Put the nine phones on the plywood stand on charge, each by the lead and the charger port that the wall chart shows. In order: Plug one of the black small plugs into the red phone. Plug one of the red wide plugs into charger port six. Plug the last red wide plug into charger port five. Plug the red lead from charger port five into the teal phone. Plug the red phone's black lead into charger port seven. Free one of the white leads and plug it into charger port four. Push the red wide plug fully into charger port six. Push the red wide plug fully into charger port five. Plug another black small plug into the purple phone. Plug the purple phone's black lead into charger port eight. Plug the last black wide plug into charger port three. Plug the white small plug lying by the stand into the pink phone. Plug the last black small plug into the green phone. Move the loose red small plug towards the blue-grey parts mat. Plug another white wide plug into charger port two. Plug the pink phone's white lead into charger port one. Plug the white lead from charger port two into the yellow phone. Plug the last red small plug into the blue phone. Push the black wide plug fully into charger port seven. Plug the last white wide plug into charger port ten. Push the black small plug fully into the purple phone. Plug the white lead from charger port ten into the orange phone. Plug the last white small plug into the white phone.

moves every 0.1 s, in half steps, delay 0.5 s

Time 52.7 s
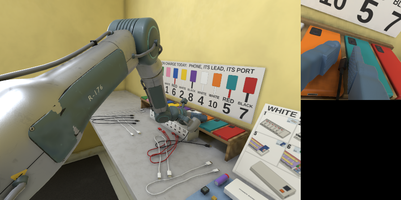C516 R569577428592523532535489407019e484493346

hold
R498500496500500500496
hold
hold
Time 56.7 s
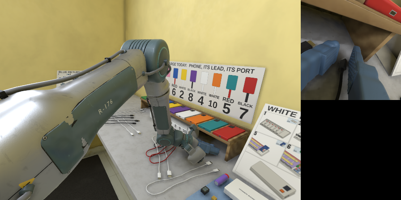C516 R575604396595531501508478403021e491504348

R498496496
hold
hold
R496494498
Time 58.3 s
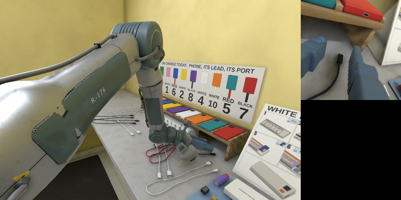C516 R566598393595532504508487401040e485495346

R498508498
R500506498
R500506498
R498502498
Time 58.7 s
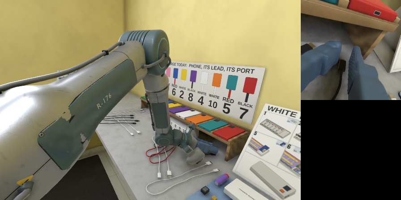C516 R573602395595532506511487401016e490500347

hold
hold
R498504498498498500500
R500506498498494500494
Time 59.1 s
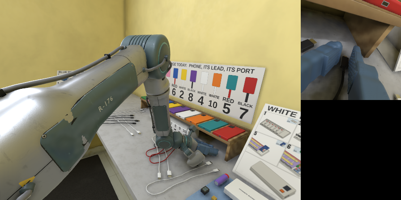C516 R573604395595532507511487401016e491502347

R500506498
hold
hold
hold
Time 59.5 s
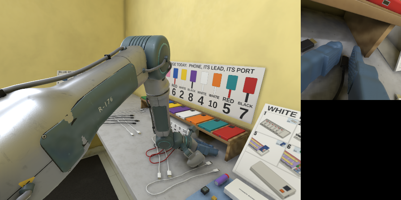C516 R573604395595532507511488401015e491502347

R498498494
R498490494
R498478494
R498470498500500500500
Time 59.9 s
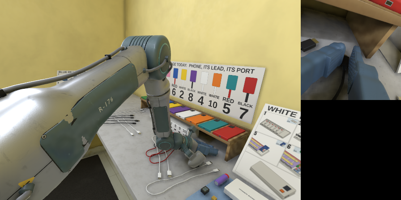C516 R573605396595531509514487402011e491502347

R498478498
hold
hold
hold
R469488481500496498500
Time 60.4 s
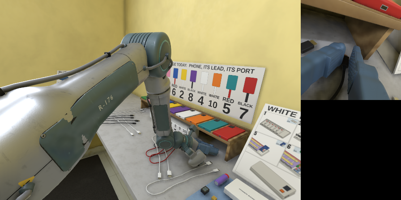C516 R573602395594532509514487402011e491500347

R437478465500490498500
R414466462502484496500
R411460476502480494500
R419450513502476494500
R434440547502476494500
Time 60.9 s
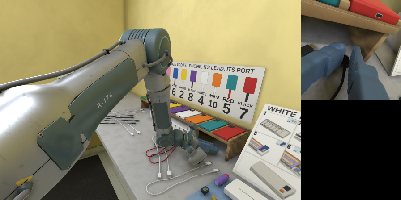C516 R573601395594532509514487402011e490499346

R449438572502478494500
R460440582500478494500
R478444585502478494500
R497452580502480494500
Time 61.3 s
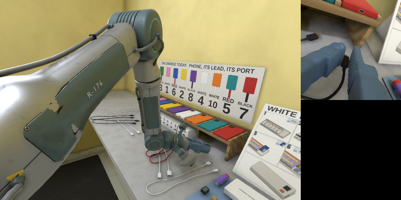C516 R558596389594529519524487404011e484489343

R516470559502484496500
R528484537
R521494517502496500500
hold
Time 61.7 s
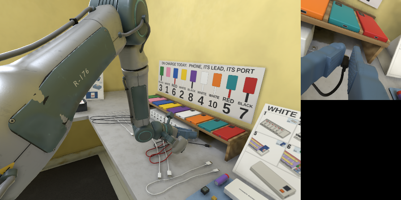C516 R547584402590526535539487409011e476481342

R498496498500498500500
R498496496
R504496498502498498500
R526494505512498493500
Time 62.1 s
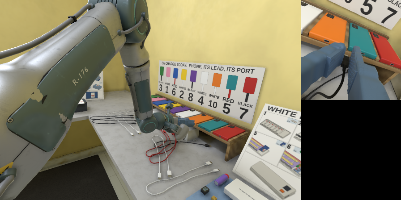C516 R549578415587523544548486413011e477481341

R551490514523500487500
R567488517527500485500
R563486517527498485500
R540492508518498489500
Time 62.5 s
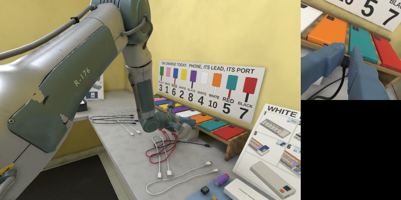C516 R550578416586523545549487414011e477481341

R514502501
R496508498
R494514496
R494516496
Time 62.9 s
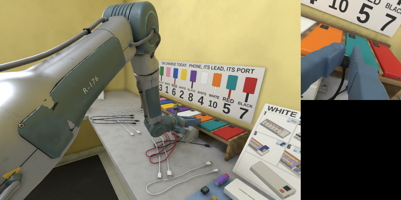C516 R559577419587511548548494413011e483488343

R494512496500500500497
R494508498498500502506
hold
hold
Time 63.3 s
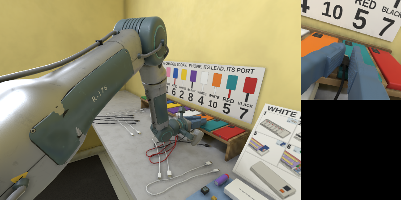C516 R565576420587502549549499413011e487493345

hold
hold
hold
hold
